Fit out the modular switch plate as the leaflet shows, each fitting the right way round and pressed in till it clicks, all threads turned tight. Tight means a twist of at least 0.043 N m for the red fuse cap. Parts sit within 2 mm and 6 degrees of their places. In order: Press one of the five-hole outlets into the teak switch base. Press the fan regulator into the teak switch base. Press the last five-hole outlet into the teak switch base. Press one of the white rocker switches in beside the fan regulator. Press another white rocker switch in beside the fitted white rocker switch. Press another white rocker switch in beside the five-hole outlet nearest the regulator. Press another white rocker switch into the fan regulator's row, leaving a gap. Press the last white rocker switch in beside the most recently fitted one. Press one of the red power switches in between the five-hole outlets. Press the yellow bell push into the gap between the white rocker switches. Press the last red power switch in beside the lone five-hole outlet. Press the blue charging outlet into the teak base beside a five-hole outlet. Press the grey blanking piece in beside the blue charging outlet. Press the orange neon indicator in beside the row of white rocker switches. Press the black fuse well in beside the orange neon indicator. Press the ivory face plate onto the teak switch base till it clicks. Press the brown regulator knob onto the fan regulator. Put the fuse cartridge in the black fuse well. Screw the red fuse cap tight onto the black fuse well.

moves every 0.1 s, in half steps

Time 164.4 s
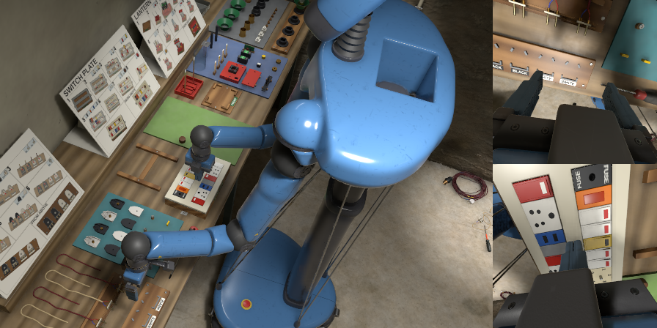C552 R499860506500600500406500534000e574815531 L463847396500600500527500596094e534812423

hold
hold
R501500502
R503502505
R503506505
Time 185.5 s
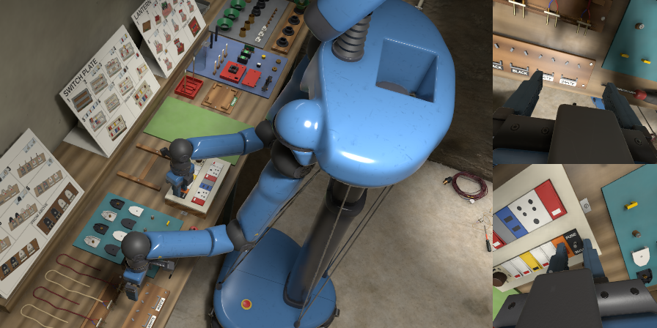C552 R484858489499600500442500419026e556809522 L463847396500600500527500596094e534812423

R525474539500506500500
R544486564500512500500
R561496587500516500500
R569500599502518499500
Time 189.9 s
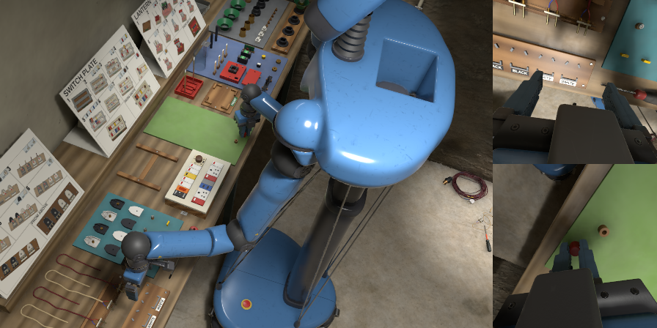C552 R541871573500600500409500458016e603813522 L463847396500600500527500596094e534812423

R491438489500494500500
R475404466500484500500
R458412439500474500500
R443456415499462498500
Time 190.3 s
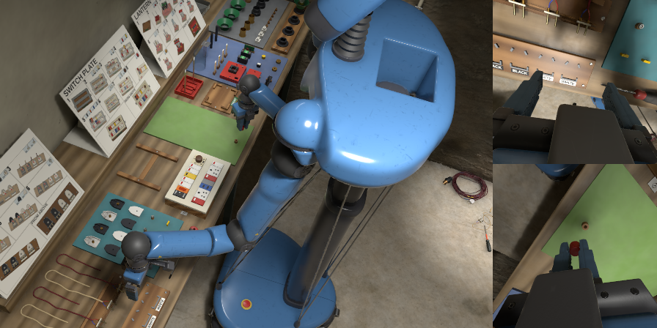C552 R536854566499600501414500448016e603814526 L463847396500600500527500596094e534812423

R434492402499456498500
R430500400500454500500
R432500399497454499500
R432500399497456499500
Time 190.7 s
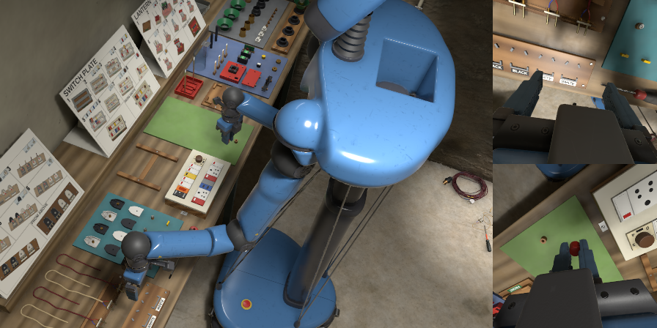C552 R521853544500600501437501422016e598815534 L463847396500600500527500596094e534812423

R429502398498456501500
R431502397498454501500
R431500397497454499500
R429500398497454499500
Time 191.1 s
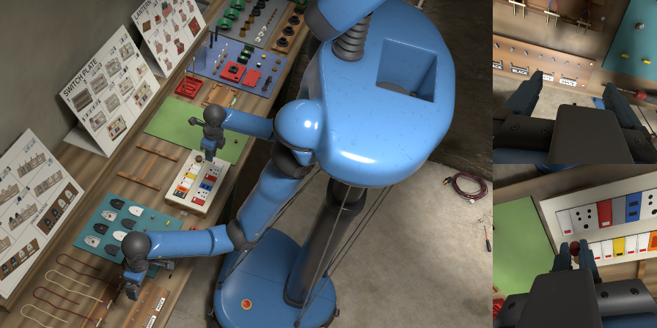C552 R506853522500600501466501406016e582816535 L463847396500600500527500596094e534812423

R429500398498454501500
R432500399498454501500
R434500402498456501500
R437498407498460501500
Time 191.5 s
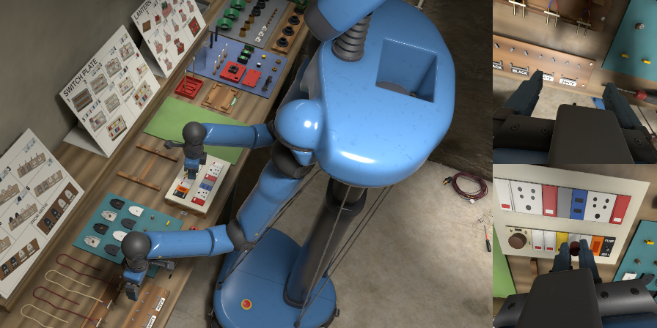C552 R493853503500600501496501400016e564813527 L463847396500600500527500596094e534812423

R449498426498468501500
R468500454498478501500
R485500477498488501500
R495500492
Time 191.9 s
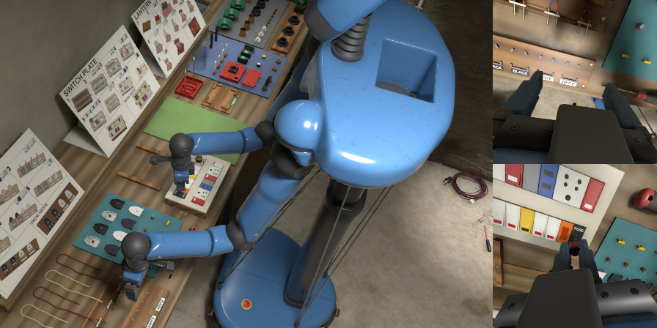C552 R484853489500600500518500402016e555809521 L463847396500600500527500596094e534812423

hold
hold
hold
hold
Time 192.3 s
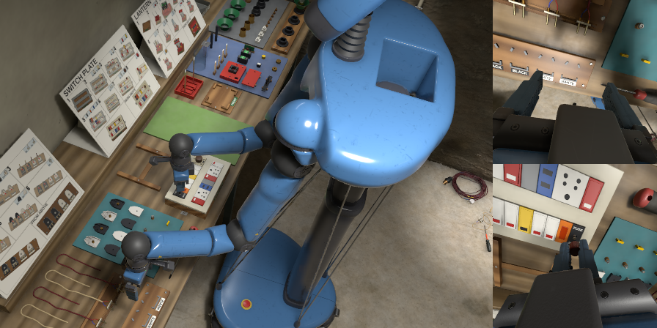C552 R483853489500600500518500402016e555809521 L463847396500600500527500596094e534812423

R501502502
R501504502
R501508502
R501510502
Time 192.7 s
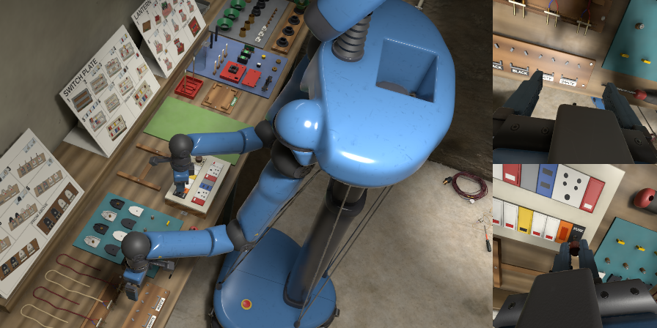C552 R484854489500600500518500402016e556809521 L463847396500600500527500596094e534812423

R500510500
R500510500
R500510500
R500510500
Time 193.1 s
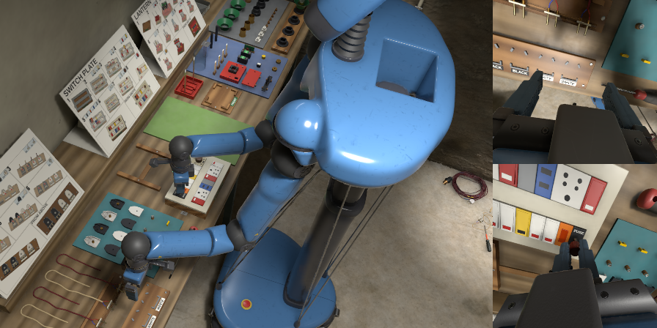C552 R483856489500600500518500402016e556809522 L463847396500600500527500596094e534812423

R500510500
R502510499
R503510501
R500510500
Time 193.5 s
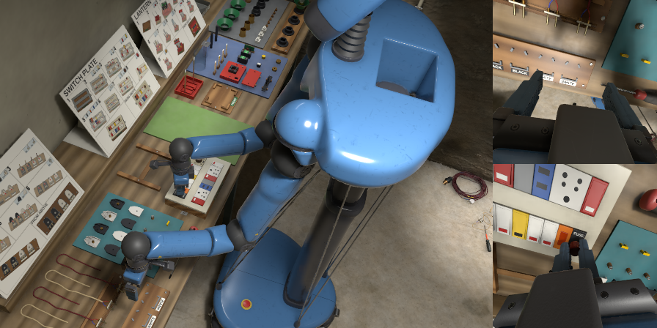C552 R484859489500600500518500402016e556809522 L463847396500600500527500596094e534812423

R500510500
R500508500
R500506500
R501506502
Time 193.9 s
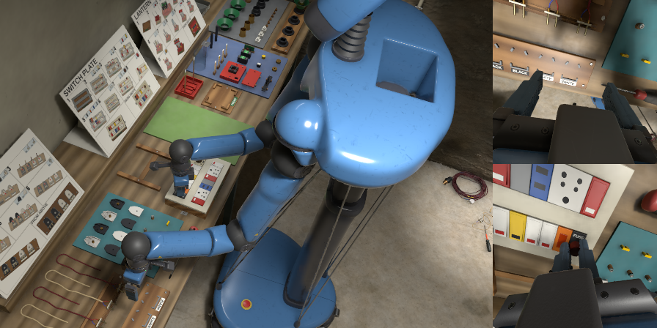C552 R484860489500600500518500402016e556809522 L463847396500600500527500596094e534812423

R500500500
hold
hold
hold
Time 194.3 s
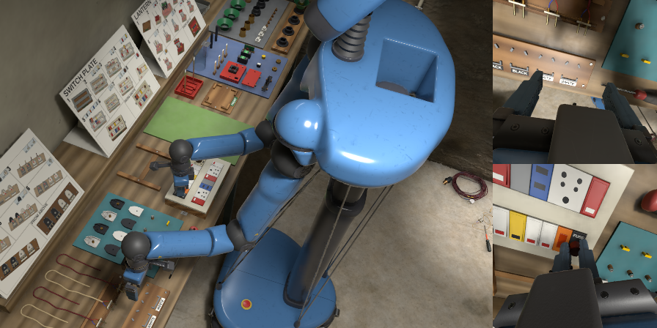C552 R484860489500600500518500402016e556809522 L463847396500600500527500596094e534812423

hold
hold
R501500502500548500500
R500502500500598500500
R500502500500616500500
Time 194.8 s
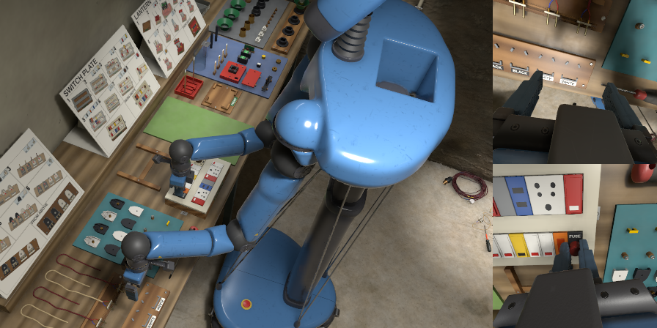C552 R484860489500600500471500404016e556809522 L463847396500600500527500596094e534812423

R500502500500616500500
R499502503500616500500
R499502503500618500500
R501502502500618500500
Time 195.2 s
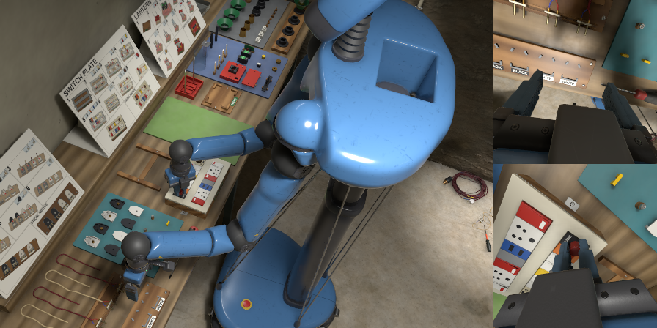C552 R483860489500600500412500453016e556809522 L463847396500600500527500596094e534812423

R501502502500616500500
R501502502500616500500
R501502502500618500500
R502502503500618500500
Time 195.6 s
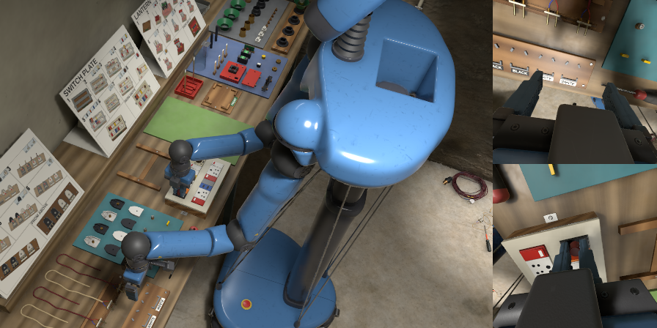C552 R483860489499600500413499549016e556809522 L463847396500600500527500596094e534812423

R502502503500616500500
R502502503501616497500
R504502502499618498500
R503502501500618500500
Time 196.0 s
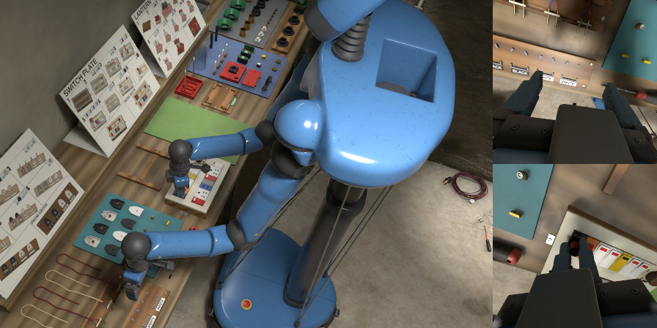C552 R483860489500600500483500599016e556809522 L463847396500600500527500596094e534812423

R503502501502616499500
R503502501500616500500
R503502501500616500500
R503502501499618498500
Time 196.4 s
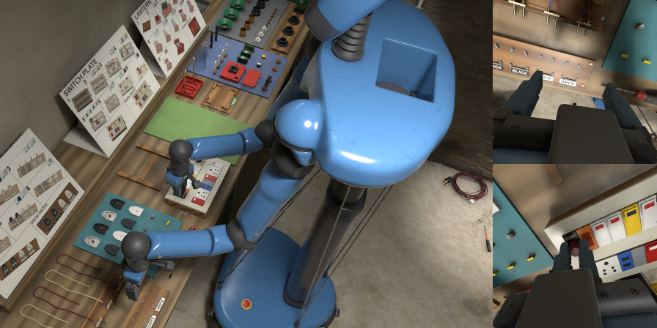C552 R483861489500600500557500582016e556809522 L463847396500600500527500596094e534812423

R503502501499618498500
R503502501500616500500
R502502499500616500500
R502502499500618500500
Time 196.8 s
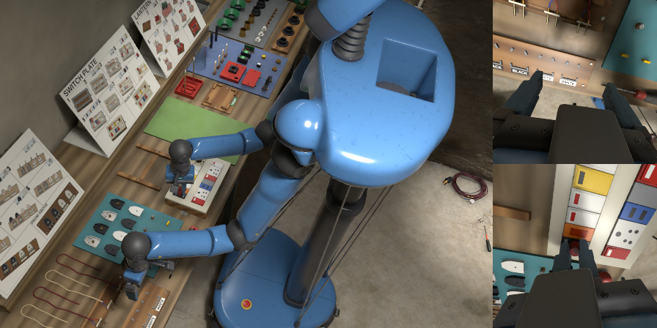C552 R483861489500600500600500507016e556809522 L463847396500600500527500596094e534812423

R502502499500618500500
R502502499500616500500
R502502499500608500500
R500502500500568500500
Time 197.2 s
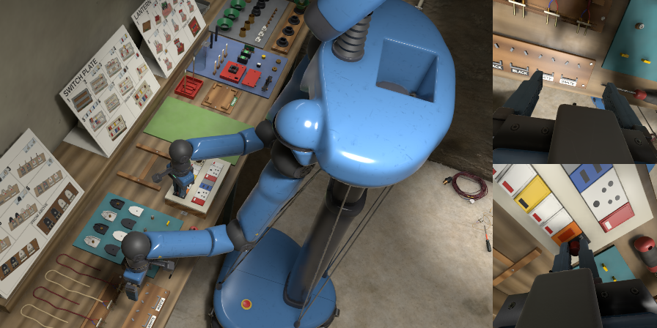C552 R484861489500600500565500424016e556809522 L463847396500600500527500596094e534812423

hold
hold
hold
R500502500500500500509
hold
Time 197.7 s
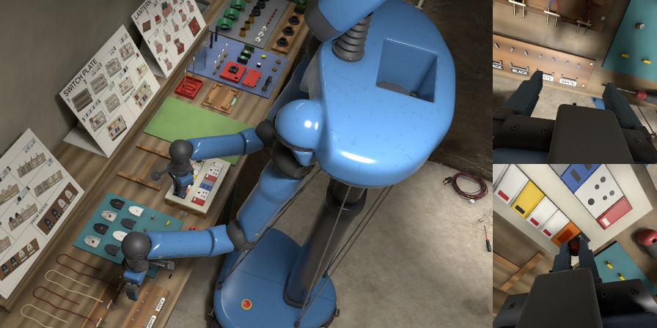C552 R484861489500600500561500421016e556809522 L463847396500600500527500596094e534812423

hold
hold
hold
hold
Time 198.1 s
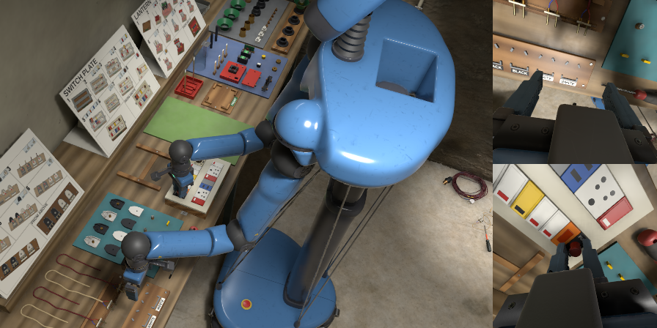C552 R483861489500600500561500421025e556809522 L463847396500600500527500596094e534812423

R500498500500472500500
R500498500500424500500
R500500500500394500500
R500500500500384500500
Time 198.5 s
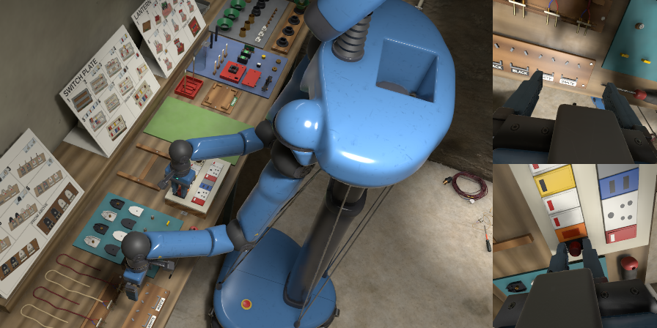C552 R483861489500600500595500469025e556809522 L463847396500600500527500596094e534812423

R502500499499384498500
R502500499499384498500
R500498500500384500500
R500498500500382500500
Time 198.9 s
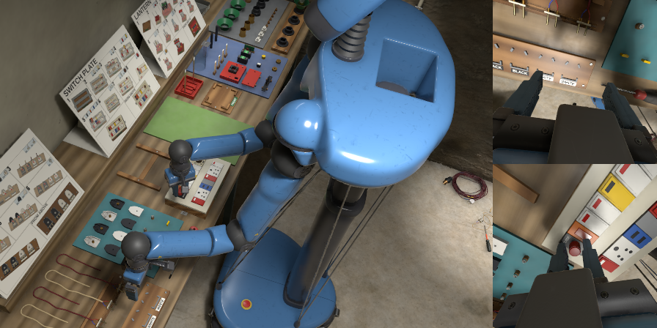C552 R483861489500600500584500554025e556809522 L463847396500600500527500596094e534812423

R500500500500382500500
R501500502500384500500
R501500502500382500500
R500500500500382500500
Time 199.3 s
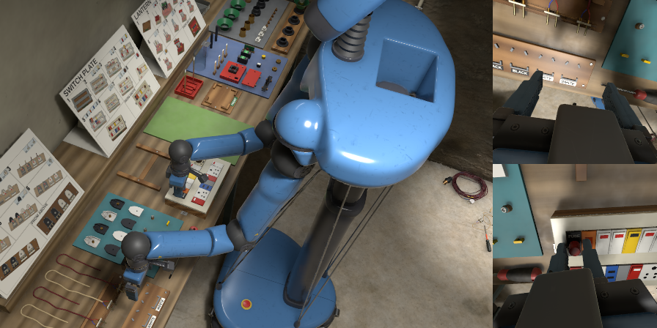C552 R484861489500600500510500600025e556809522 L463847396500600500527500596094e534812423

R500500500500384500500
R500498500500384500500
R500500500500384500500
R500500500500384500500
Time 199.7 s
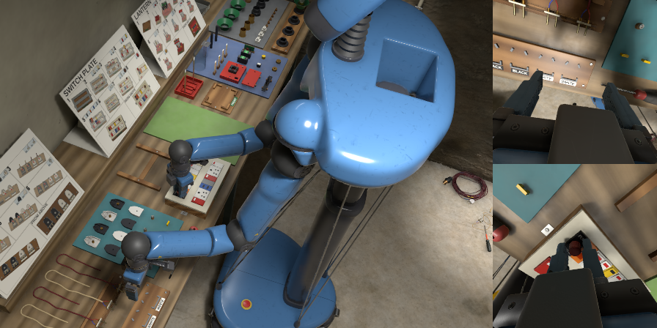C552 R483861489500600500429500570025e556809522 L463847396500600500527500596094e534812423

R500500500500382500500
R500498500500382500500
R500500500500384500500
R500500500500384500500
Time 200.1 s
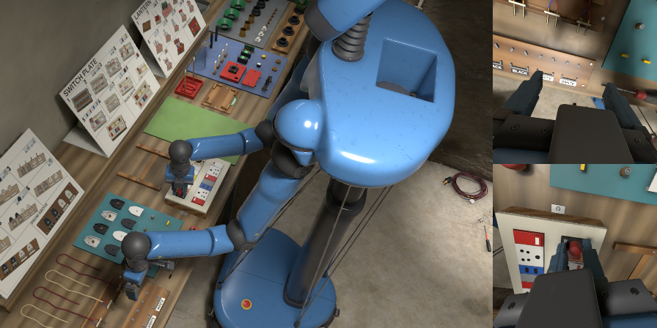C552 R483861489500600500400500500025e556809522 L463847396500600500527500596094e534812423

R500500500500384500500
R500498500500384500500
R503498501500382500500
R503500501500382500500
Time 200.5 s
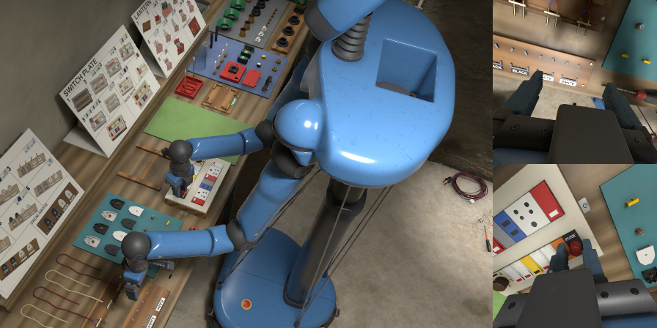C552 R484861489500600500446500416025e556809522 L463847396500600500527500596094e534812423

R500500500500384500500
R500500500500384500500
R500500500498410501500
R500500500498458501500
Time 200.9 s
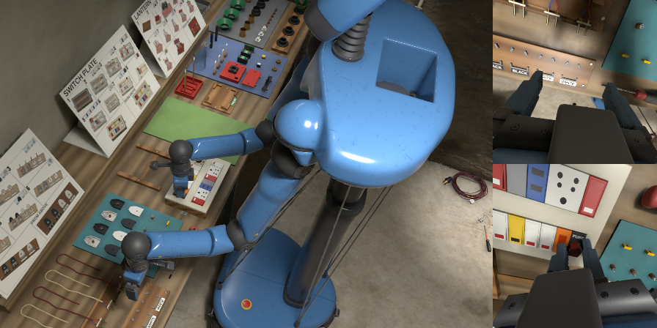C552 R484861489500600500517500401025e556809522 L463847396500600500527500596094e534812423

R500498500500490500500
hold
R500500500
R500500500500500500497
R500500500500500500496
hold
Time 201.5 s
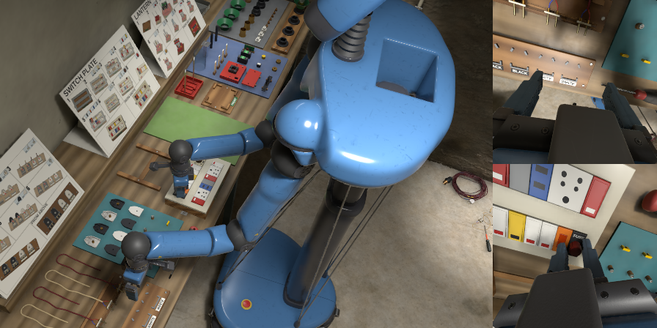C552 R483861489500600500518500402025e556809522 L463847396500600500527500596094e534812423

hold
R500500500500500500497
hold
R500498500500500500497
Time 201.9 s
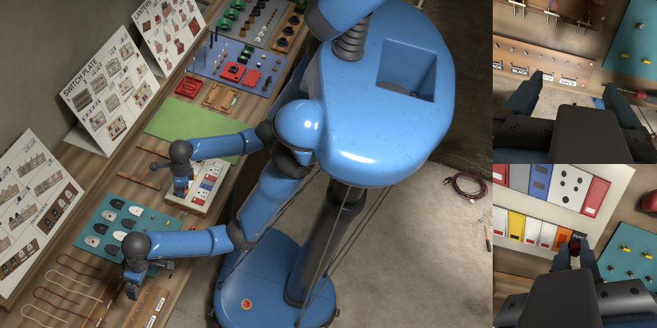C552 R483861489500600500518500402018e556809522 L463847396500600500527500596094e534812423

hold
hold
hold
R501498502500526500500
R501498502500574500500
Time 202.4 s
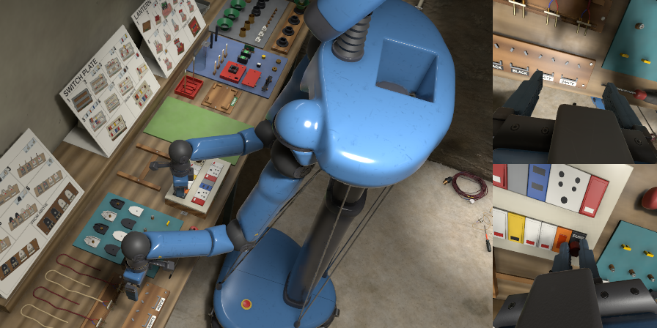C552 R483861489500600500515500401016e556809522 L463847396500600500527500596094e534812423

R501498502500606500500
R500498500501616502500
R501498502501618502500
R501500502500618500500
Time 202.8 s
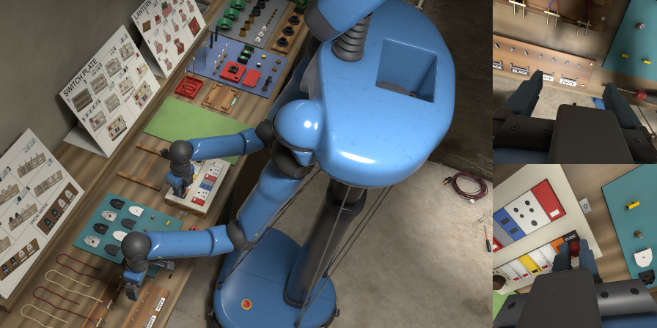C552 R483861489499600500432500427016e556809522 L463847396500600500527500596094e534812423

R501500502500616500500
R501500502500616500497
R501500502500616500496
R501500502500618500508
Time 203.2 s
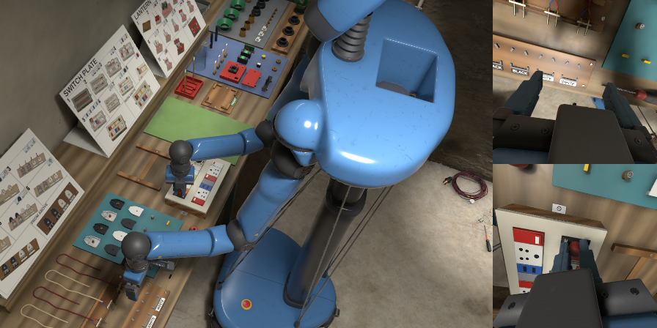C552 R483861489499600500400499506016e556809522 L463847396500600500527500596094e534812423

R501500502500618500500
R501500502499618498500
R501500502499616498500
R503500501500616500500
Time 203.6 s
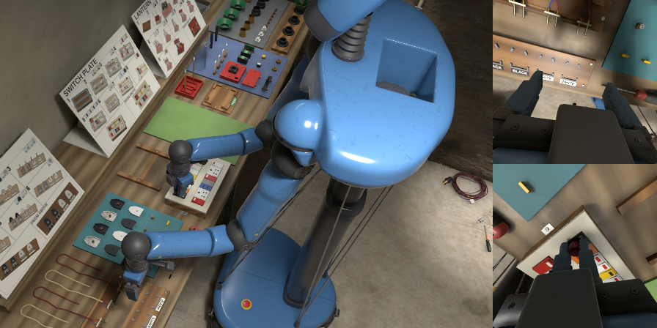C552 R483861489500600500442500582016e556809522 L463847396500600500527500596094e534812423

R503500501502618499500
R503500501500618500500
R503500501500616500500
R503500501500616500500
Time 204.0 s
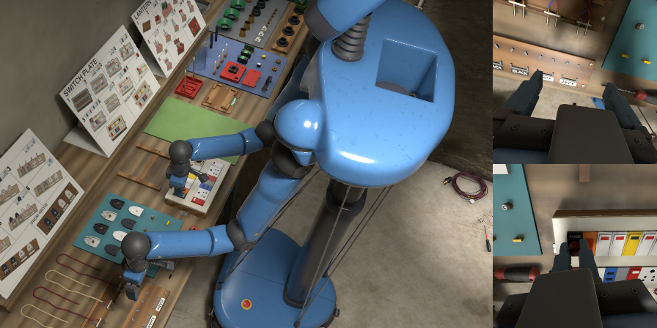C552 R483861489500600500527500596016e556809522 L463847396500600500527500596094e534812423

R503500501499616498500
R503500501499616498500
R501500502500616500500
R501500502500618500500
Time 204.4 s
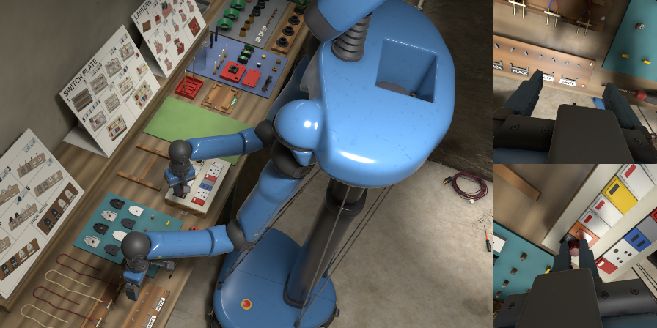C552 R483861489500600500587500549016e556809522 L463847396500600500527500596094e534812423

R501500502500618500500
R501500502500618500500
R500500500500616500500
R500500500500616500500
